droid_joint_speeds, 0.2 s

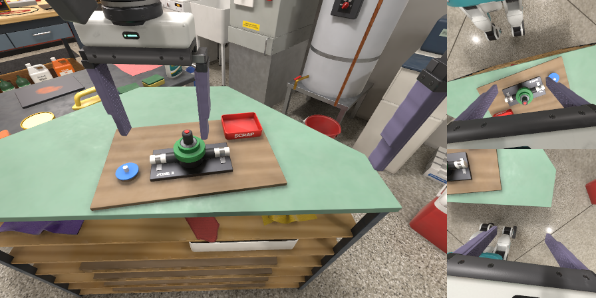R joints -19 131 42 114 132 -88 46, 356 -260 250, 0 0 -100, 0 -100 0, 128. L joints 120 32 -95 98 -63 98 -114, 422 126 232, 0 0 -100, 0 100 0, 128. Torso joints 364. Base. Camera 152 6 456, 71 5 -70, 7 -100 0

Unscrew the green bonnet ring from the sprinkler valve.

[0.00, 0.00, 0.00, 0.00, 0.00, 0.00, 0.00, 0.00, 0.00, 0.00, 0.00, -0.01, 0.00, 0.00, -0.01, 0.00, 0.000, 0.117, -0.008, -0.51]
